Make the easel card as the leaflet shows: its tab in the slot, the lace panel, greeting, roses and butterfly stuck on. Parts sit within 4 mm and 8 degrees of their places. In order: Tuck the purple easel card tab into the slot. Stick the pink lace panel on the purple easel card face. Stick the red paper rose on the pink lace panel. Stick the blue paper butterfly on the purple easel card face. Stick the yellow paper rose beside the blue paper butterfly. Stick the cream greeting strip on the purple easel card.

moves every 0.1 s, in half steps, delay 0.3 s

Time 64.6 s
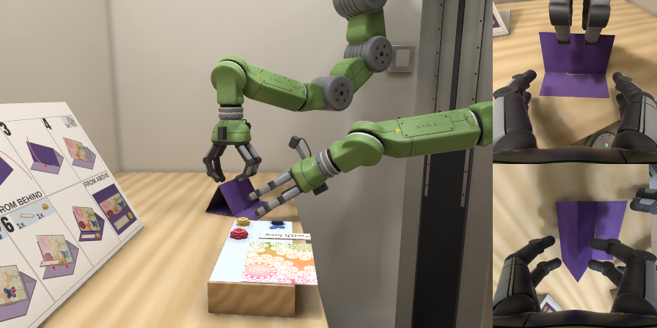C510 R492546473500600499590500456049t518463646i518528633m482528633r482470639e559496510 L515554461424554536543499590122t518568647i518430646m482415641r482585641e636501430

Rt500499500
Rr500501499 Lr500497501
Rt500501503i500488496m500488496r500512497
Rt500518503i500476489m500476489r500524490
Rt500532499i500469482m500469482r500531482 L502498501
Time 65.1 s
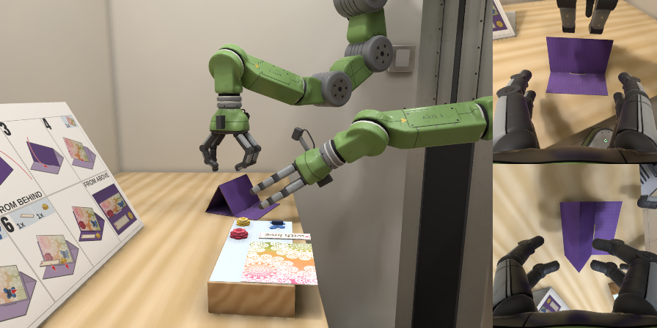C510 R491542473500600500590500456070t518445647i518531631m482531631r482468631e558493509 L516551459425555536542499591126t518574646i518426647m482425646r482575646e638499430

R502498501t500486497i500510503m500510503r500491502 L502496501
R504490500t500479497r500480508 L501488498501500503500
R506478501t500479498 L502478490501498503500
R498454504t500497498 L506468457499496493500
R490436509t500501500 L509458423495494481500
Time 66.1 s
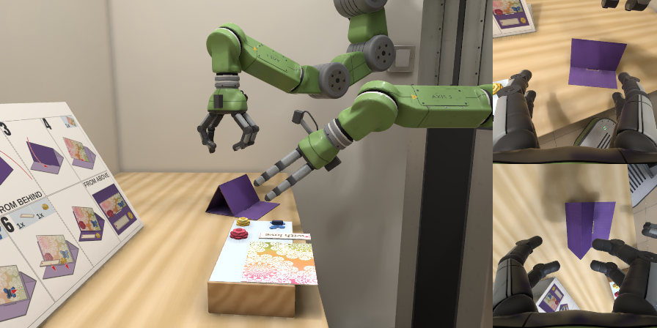C510 R490529475500600500590500456073t518442647i518531630m482531630r482469630e556488509 L518542443431565531538496592126t518574646i518426647m482426646r482574647e639495434

Rt500533500i500469483m500469483r500531483 L510470395491490470500
Rt500531497i500479489m500479489r500521489 L509482393491490470500
Rt500477497i500520509m500520509r500480509 L507494392491488470500
Rt500471498 L508506390488488471500
Rt500475499 L509514393488488471500
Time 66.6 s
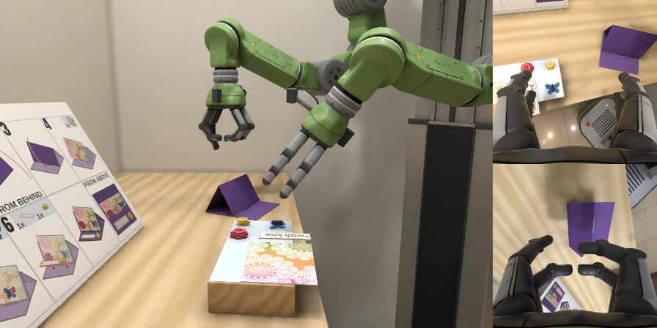C510 R489527475500600500590500456025t518465649i518507619m482507619r482493619e555486509 L521533416447582522528493596126t518574646i518426647m482426646r482574647e626490434

Rt500495498 L509518393488488471500
Rt500499500 L510520395488488473500
L509520404487488475500
Rt500499500 L508516414491488476500
Rt500498501i500498500m500498500r500502500 L505512433493492482500
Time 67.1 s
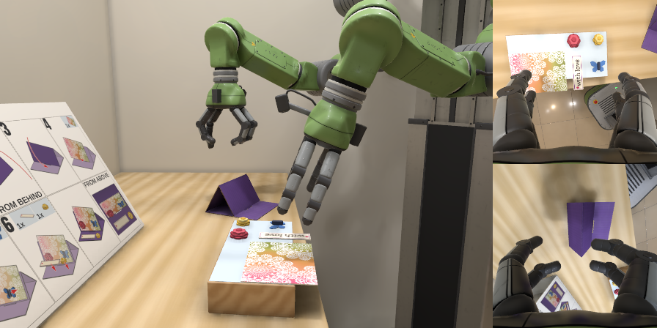C510 R489527475500600500590500456071t518443647i518530630m482530630r482470630e555486509 L523536387467594510517495598126t518574646i518426647m482426646r482574647e610487424

Rt500507503i500485494m500485494r500515494 L505508454492494488500
Rt500523503i500474487m500474487r500526487 L503504477
Rt500533500i500471484m500472484r500529484
Rt500528497i500482491m500482491r500518491
Rt500474496i500522510m500522510r500478510
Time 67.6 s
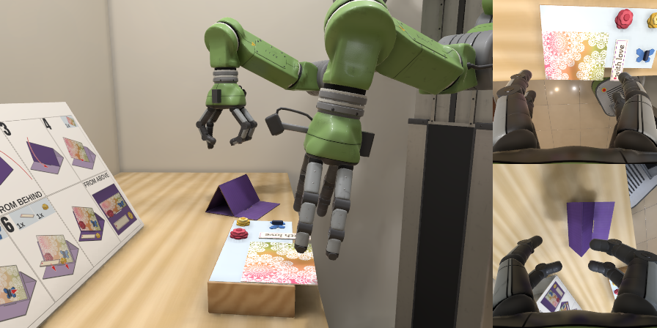C510 R489527475500600500590500456063t518445649i518524628m482524628r482476628e555486509 L525540369482598502509499600126t518574646i518426647m482426646r482574647e598484415

Rt500470498
Rt500475498
Rt500494498i500512503m500511503r500489503
L501500503
hold
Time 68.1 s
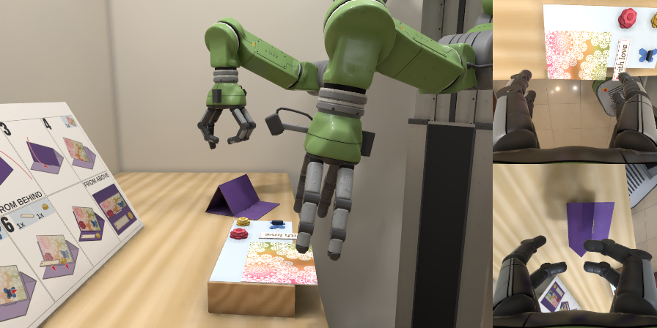C510 R489527475500600500590500456064t518444648i518524629m482525629r482475629e555486509 L525540369482598501509500600126t518574646i518426647m482426646r482574647e598484414

hold
Rt500499502i500495499m500495499r500505499
Rt500510504i500482493m500482493r500518493
Rt500526503i500472486m500472486r500528486
Rt500533499i500474485m500474485r500526485
Rt500527495i500485492m500485492r500515492
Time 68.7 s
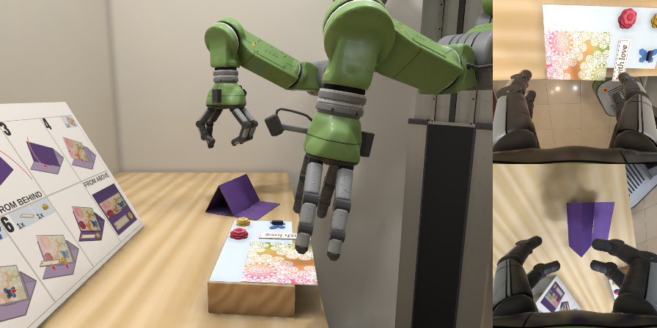C510 R489527475500600500590500456072t518442647i518530630m482531630r482470631e555486509 L525540369482598501509500600126t518574646i518426647m482426646r482574647e598484414

Rt500471497i500524511m500524511r500476511
Rt500468499
Rt500474499
Rt500494498i500512503
hold
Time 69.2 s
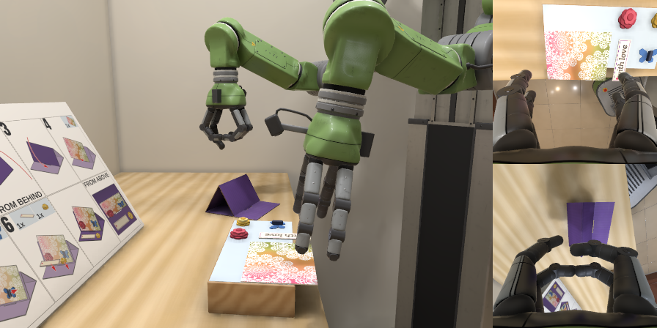C510 R489527475500600500590500456019t518470648i518505619m482508621r482492621e555486509 L525540369482598501509500600126t518574646i518426647m482426646r482574647e598484414

hold
Rt500499500
hold
Rt500499502i500492498m500492498r500508498
Rt500514504i500480492m500480492r500520492
Rt500530501i500471484m500471484r500529484
Rt500533498i500476486m500476486r500524486
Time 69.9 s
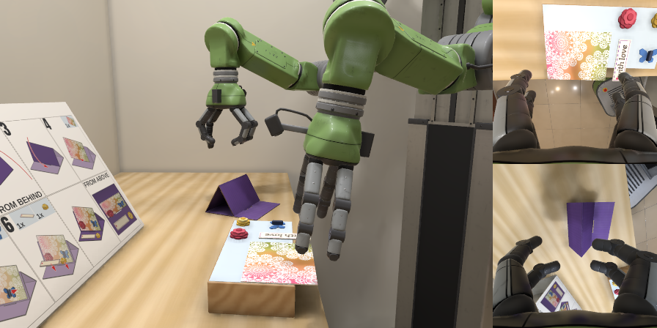C510 R489527475500600500590500456073t518442647i518531630m482531630r482469631e555486509 L525540369482598501509500600126t518574646i518426647m482426646r482574647e598484414

Rt500524495i500488494m500488494r500512494
Rt500466498i500526513m500525513r500475512
Rt500465500m500525512
Rt500474499r500477509
Rt500495497
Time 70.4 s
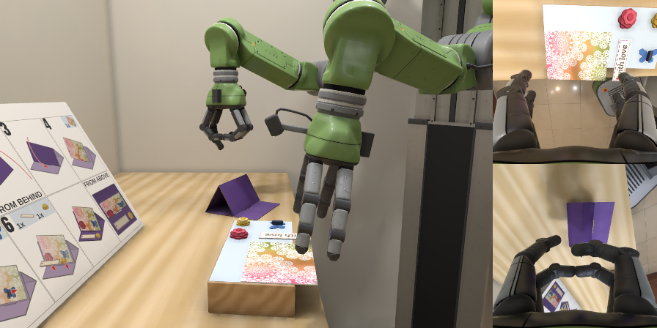C510 R489527475500600500590500456012t518475647i518503616m482507619r482493619e555486509 L525540369482598501509500600126t518574646i518426647m482426646r482574647e598484414

Rt500500499
Ri500501500
hold
hold
Rt500501500
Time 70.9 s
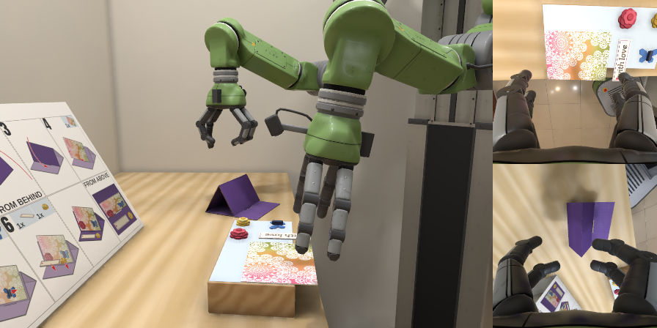C510 R489527475500600500590500456073t518442647i518531631m482531630r482469630e555486509 L525540369482598501509500600126t518574646i518426647m482426646r482574647e598484414

Rt500502500
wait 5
Rt500499501i500495498m500495498r500505498
Rt500510503i500482493m500482493r500518493
Rt500526502i500472486m500472486r500528486
Rt500532498i500473485m500473485r500526485
Rt500526496i500485493m500485493r500515493
Rt500515495i500497502m500497502r500503502
Rt500478500i500523515m500519513r500481513
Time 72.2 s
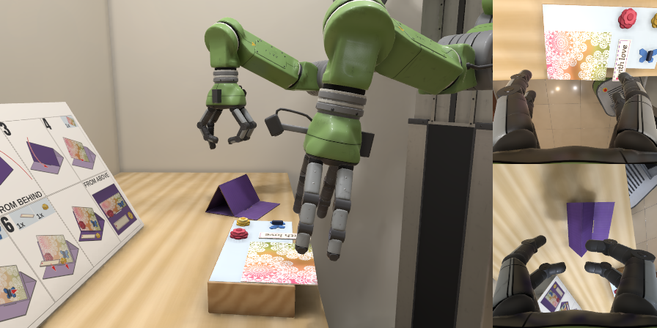C510 R489527475500600500590500456047t518453649i518517625m482517625r482483625e555486509 L525540369482598501509500600126t518574646i518426647m482426646r482574647e598484414

Rt500505488i500513513m500508511r500491511
Rt500503486i500515508m500512507r500487507
Rt500507486i500511502m500510502r500490502
Rt500491494i500514500m500514499r500486500
Rt500490499m500512500
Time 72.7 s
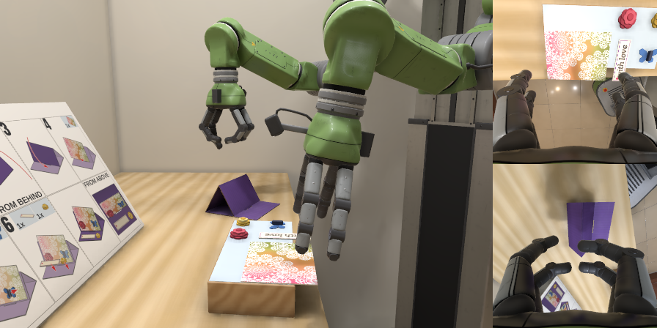C510 R489527475500600500590500456033t518466645i518516629m482516629r482483629e555486509 L525540369482598501509500600126t518574646i518426647m482426646r482574647e598484414

Ri500507500
Rt500495503i500506503m500506503r500494503
Rt500489510i500515512m500515512r500486512
Rt500475515i500530516m500529516r500471516
Rt500466511i500537512m500537512r500464512
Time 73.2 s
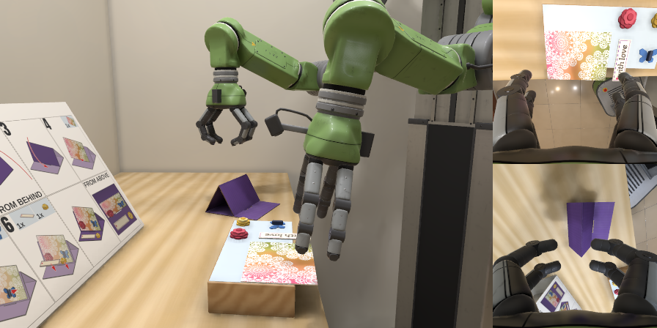C510 R489527475500600500590500456046t518469632i518530630m482530631r482469631e555486509 L525540369482598501509500600126t518574646i518426647m482426646r482574647e598484414

Rt500472506i500525506m500525506r500475506
Rt500483500i500515500m500516500r500484500
Rt500492500
Rt500496499
Rr500499500 Lt500503499i500497499m500497499
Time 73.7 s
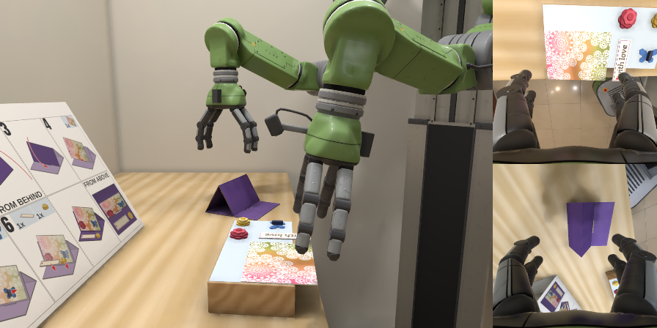C510 R489527475500600500590500456119t518434647i518569647m482568647r482432647e555486509 L525540369482598501509500600126t518574646i518426647m482426646r482574647e598484414

Ri500501500 Lt500515492i500491496m500494497
Lt500523486i500492496
Lt500520486
hold
hold
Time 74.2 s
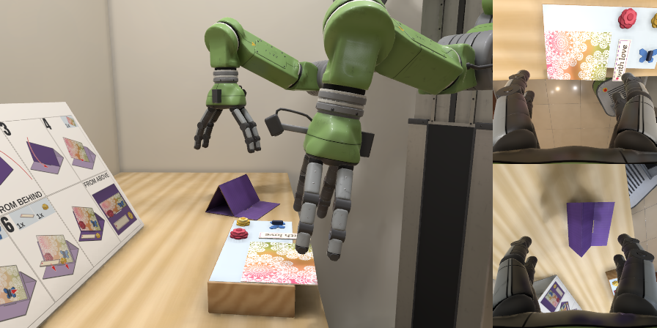C510 R489527475500600500590500456126t518426647i518574646m482574646r482426646e555486509 L525540369482598501509500600126t518583643i518421645m482422645r482574647e598484414

hold
hold
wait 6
Rt500504500i500496500m500496500r500504500 L503522503501500498500
Rt500510500i500490500m500490500r500510500 L505546504
Rt500512500i500488500m500488500r500512500 L504556506
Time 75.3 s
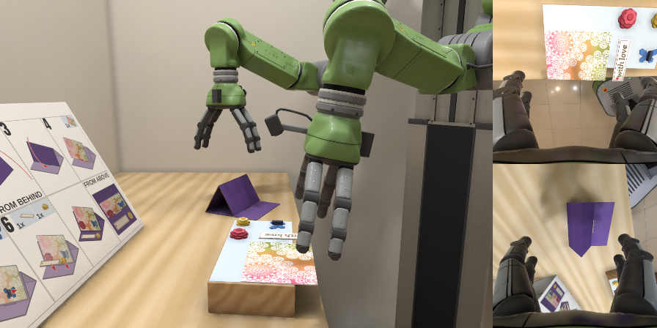C510 R489527475500600500590500456126t518426647i518574646m482574646r482426647e555486509 L525540369482598501509500600126t518599631i518418643m482420644r482574647e598484414

Rt500510500i500489500m500489500r500511500 L500550504
Rt500507500i500489500m500489500r500511500 L496538505
Rt500506500i500489500m500488500r500511500 L489524504
Rt500505500i500489500m500488500r500511500 L481510503
Rt500506500i500489500m500488500r500511500 L474502504
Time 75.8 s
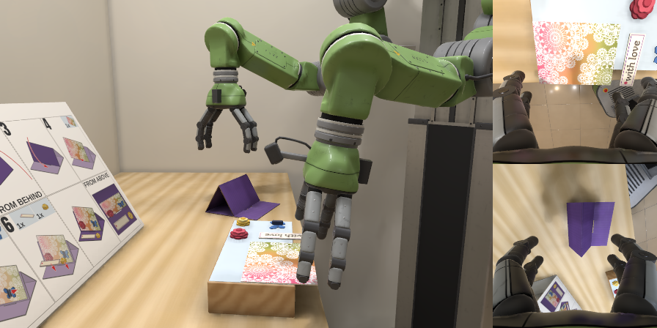C510 R489527475500600500590500456108t518438647i518562647m482562647r482438647e555486509 L525551370483599502509499600126t518599631i518418643m482420644r482574647e598487415

Rt500507500i500488500m500488500r500511500 L474500504
Rt500508500i500488500m500488500r500511500 L479498504
Rt500509500i500488500m500488500r500512500 L488498503
Rt500509500i500488500m500488500r500512500
Rt500509500i500488500m500488500r500512500
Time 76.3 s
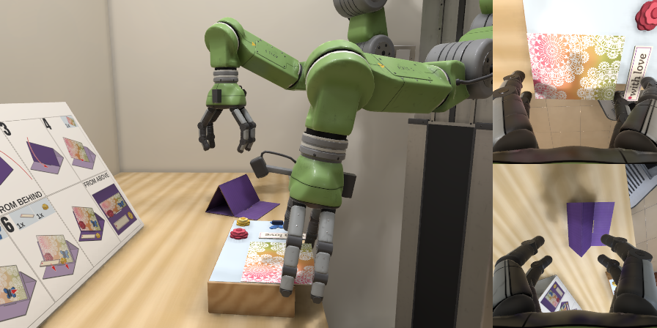C510 R489527475500600500590500456083t518447647i518546647m482545647r482454647e555486509 L520554371483599502509500600126t518599631i518418643m482420644r482573647e594487413

Rt500509500i500488500m500488500r500512500
Rt500511500i500495500m500495500r500506500 L502498501
Rt500512500i500494500m500495500r500506500
Rt500512500i500497500
Rt500504499i500491498m500491498r500509498
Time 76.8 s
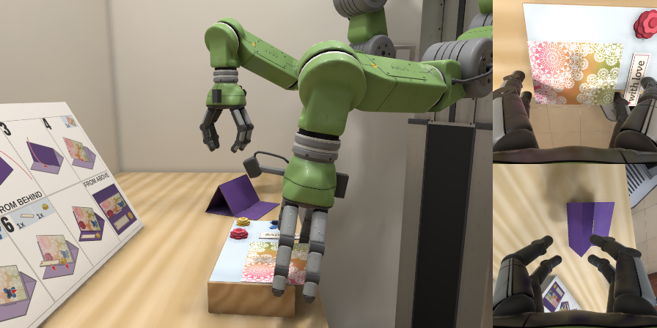C510 R489527475500600500590500456052t518461647i518529647m482528647r482471647e555486509 L518554371483599502509500600126t518599631i518418643m482420644r482573647e593487413

Rt500501500i500499500m500499500r500501500 Lm500509503r500500498
Rt500503499i500497499m500498499r500503499 Lm500507502r500503497
Rt500513497i500487496m500488496r500513496 Lm500507502r500503497
Rt500503500i500502500m500502500r500498500 Lm500506501r500496500
Rt500500501m500504501 Lm500506500r500492501
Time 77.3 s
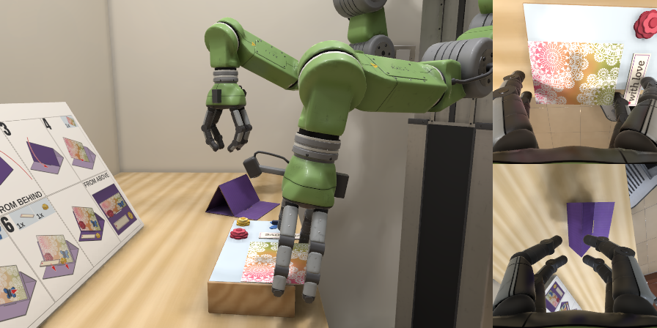C510 R489527475500600500590500456031t518473646i518520646m482520646r482480646e555486509 L518554371483599502509500600126t518599631i518418643m482421644r482573647e593487413

Lm500506500r500491502
Lm500507501r500492502
Lm500511502r500489503
Lm500515503r500485504
Lm500518503r500484504
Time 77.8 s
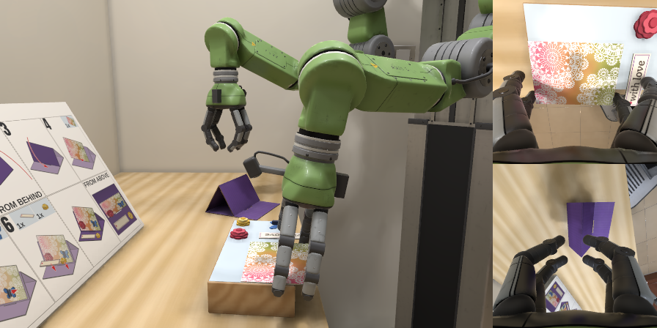C510 R489527475500600500590500456028t518478647i518521646m482521646r482479646e555486509 L518554371483599502509500600126t518598631i518418643m482430645r482570645e593487413

Lm500519504
Lm500518504r500483504
Lm500516504
L502498501
L506498496499500497500
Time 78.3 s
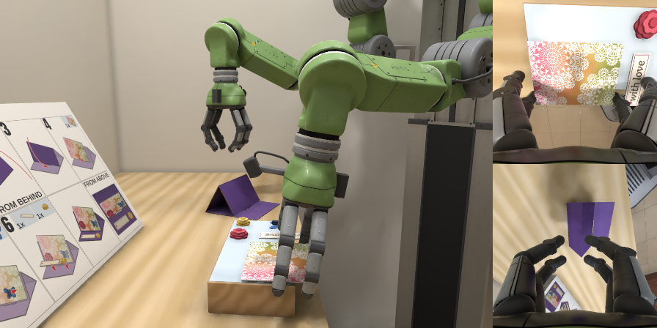C510 R489527475500600500590500456029t518477647i518523646m482522646r482477646e555486509 L518554371483599502509500600126t518598631i518418643m482432645r482570645e593487413

L510498491500500496500
L513500486499500493500
L516502483498500488500
L519500480498500488500
L520498478498500488500
L520500478498500488500
L518500479498500488500
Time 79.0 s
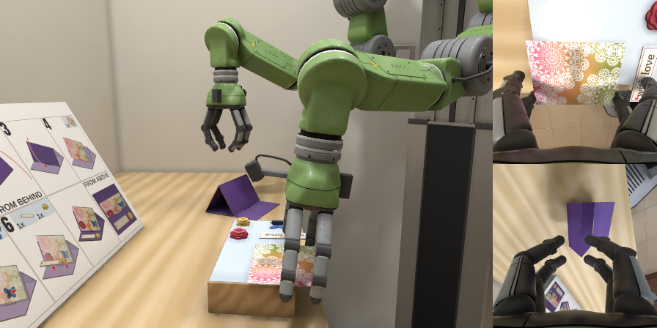C510 R489527475500600500590500456029t518477647i518523646m482522646r482477646e555486509 L521555368488599501509500600126t518598631i518418643m482432646r482570645e592486411

L516500483498500488500
L514500488
L507498494499500497500
hold
hold
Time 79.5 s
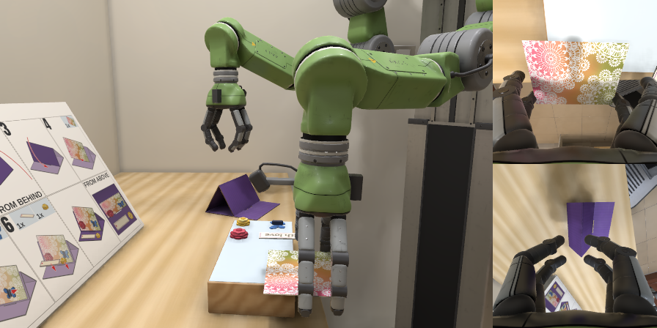C510 R489527475500600500590500456029t518477647i518523646m482522646r482477646e555486509 L526555362499600500509500600126t518598631i518418643m482432646r482570645e589484408

hold
Lt500497503i500508504m500504502r500494502
Lt500486511i500509503m500506503r500490503
Lt500475515m500509503r500487503
Lt500484510i500505501m500514504r500483504
Lt500491504i500506501m500517504r500481504
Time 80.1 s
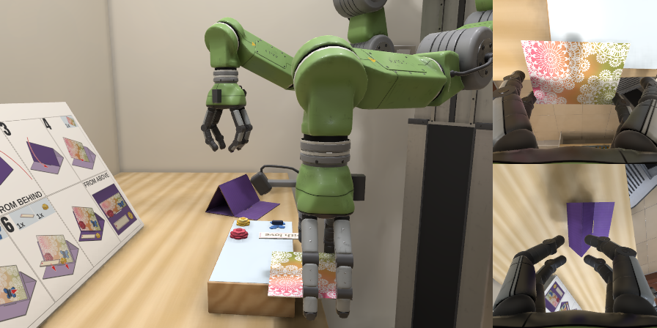C510 R489527475500600500590500456029t518477647i518523646m482522646r482477646e555486509 L526555361500600500509500600126t518598631i518419643m482431646r482570645e588484407

Lt500496501i500506501m500518504r500480504
Lt500495501i500506501m500519504
Lt500492502i500507501m500520504
Lt500491501i500508501m500520504
hold
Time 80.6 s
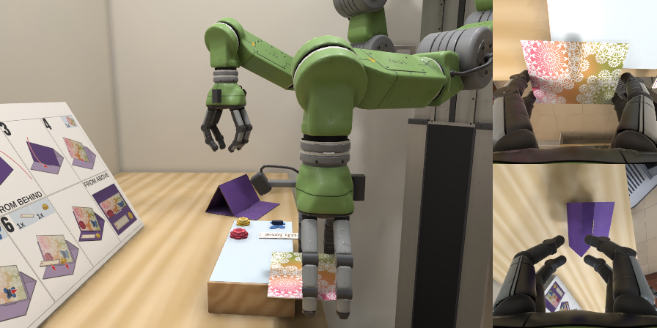C510 R489527475500600500590500456029t518477647i518523646m482522646r482477646e555486509 L526555361500600500509500600126t518577645i518429646m482430646r482568646e588484407

Lt500492501i500505501m500504501r500496501
Lt500491501i500508502m500507501r500494501
Rt500503500i500498501m500498501r500502501 L502496501t500490502i500512504m500510502r500491502
Rt500505500i500496501m500496501r500504501 L502484501t500488502i500515505m500513503r500488503e498500499
Rt500505500i500496500m500495500 L502468505t500485502i500516504m500516503r500485503e500498500
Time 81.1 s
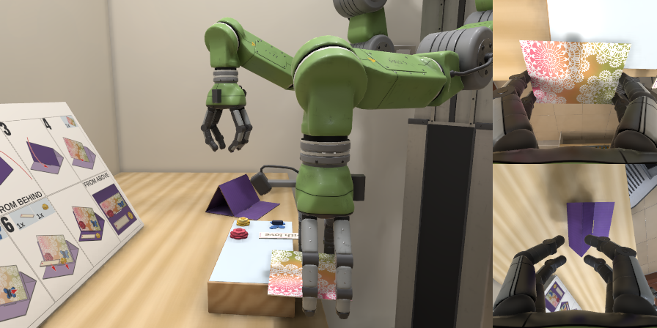C510 R489527475500600500590500456029t518477647i518523646m482522646r482477646e555486509 L526555361500600500509500600123t518569645i518430645m482430646r482569646e588484407

Rt500504500i500495500m500495500r500506500 L498454519503502503500t500483503i500519504m500520504r500482504
Rt500507497i500489496m500489496r500511496 L497448538505504509500
R503498503t500501500i500498500m500498500r500503500 L493454567508506517500
Ri500499500 L490464594509510524500
Ri500503502 L486470609512512527500t500495501i500505501m500505502r500497501
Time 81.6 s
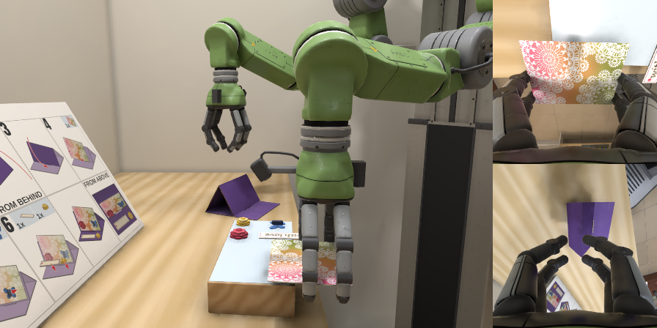C510 R489527475500600500590500456020t518483647i518519647m482518647r482481647e555486509 L526549363499600501510499600122t518567645i518430646m482430645r482568646e589483408

L485472611514512528500t500492502i500509502m500509503r500496501
Rr500499500 L486472609514510528500t500487503i500513503m500513504r500493502
L486474609514512528500t500482503i500517504m500517505r500490503
L485480611513512530500t500481503i500520504m500519504r500487503
Re498498499 L484488613513512530500t500480503m500520504r500485503e555522534
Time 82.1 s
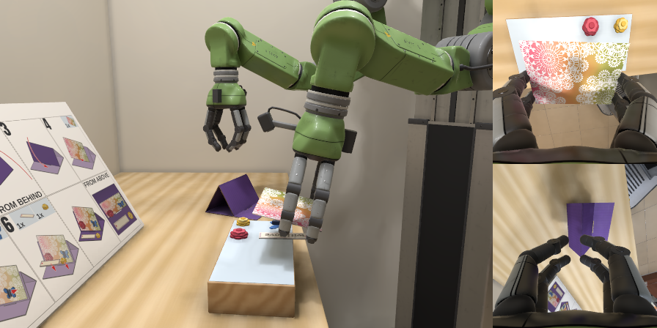C510 R489527475500600500590500456016t518484647i518516647m482516647r482485647e555486509 L522540386479597509519495598123t518568645i518429645m482429645r482569646e601484420

R503500499498500495500 L484498613513510532500
R504502500494500489500 L486508614513510532500
R504504500490500483500 L485520611510510533500
R504508500488500477500e473476502 L485530611510510533500
R505510498486500472500e469468502 L486534609510510533500
